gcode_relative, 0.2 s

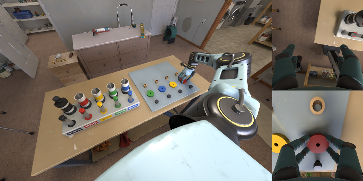R 330 -702 25, 0 -1 -100, -17 -99 1, 39, tips 19 -27 130, 19 28 131, -19 31 131, -19 -29 131. L 442 360 324, 0 0 -100, 0 -100 0, 112, tips 19 66 131, 19 -66 131, -19 -66 131, -19 66 131. Base. Head -35 52. Camera 114 -45 588, 50 -36 -79, -58 -81 0

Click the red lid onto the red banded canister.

T1 G91 G1 X0.6 Y5.4 Z19.6 A0.0 B0.0 C0.0 S21.6
T1 M100 (thumb) 0.1 6.9 -3.4
T1 M100 (index) 0.0 -10.0 -6.3
T1 M100 (middle) 0.0 -9.6 -6.3
T1 M100 (ring) 0.0 9.9 -6.3
